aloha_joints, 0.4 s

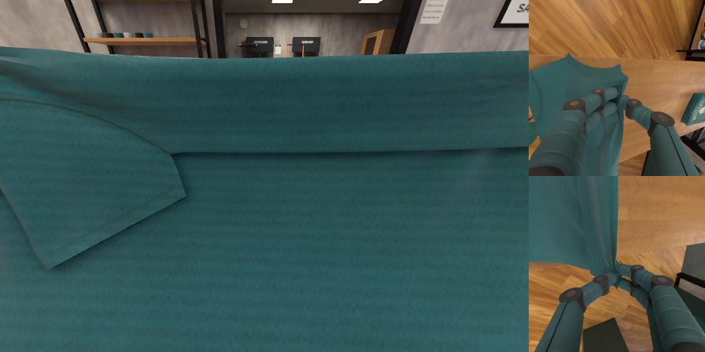R joints 84 93 -56 130 91 -81 61, 410 -287 260, 38 0 -93, 93 -1 38, 0, tips 0 -8 145, 12 8 146, -12 8 147. L joints 104 101 -82 128 -87 74 51, 414 332 263, 37 1 -93, 93 0 37, 0, tips 0 10 146, 12 -7 147, -12 -7 146. Torso joints 483. Base. Head 0 30. Camera 201 0 243, 86 0 -50, 0 -100 0
[1.808, 1.759, -1.430, 2.226, -1.510, 1.294, 0.884, 0.00, 0.000, 0.010, 0.146, 0.012, -0.007, 0.147, -0.012, -0.007, 0.146, 1.461, 1.623, -0.982, 2.277, 1.585, -1.421, 1.060, 0.00, 0.000, -0.008, 0.145, 0.012, 0.008, 0.146, -0.012, 0.008, 0.147, 0.483, 0.000, 0.000, 0.000, 0.001, 0.525]

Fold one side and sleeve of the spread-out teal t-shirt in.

[1.810, 1.766, -1.428, 2.235, -1.509, 1.294, 0.887, 0.00, 0.000, -0.015, 0.132, 0.012, 0.012, 0.137, -0.012, 0.009, 0.139, 1.462, 1.631, -0.980, 2.286, 1.588, -1.419, 1.063, 0.00, 0.000, 0.013, 0.133, 0.012, -0.008, 0.138, -0.012, -0.010, 0.138, 0.483, 0.039, 0.000, 0.001, 0.004, 0.525]
